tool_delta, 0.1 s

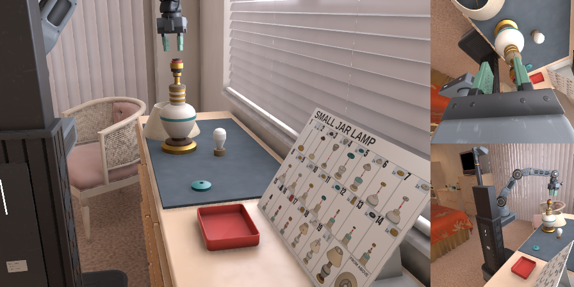R -151 132 1431, 4 100 -9, 98 -6 -16, 40. Base. Camera 498, 0 33 94, 100 0 0

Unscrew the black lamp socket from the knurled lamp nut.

R459516493505504542500
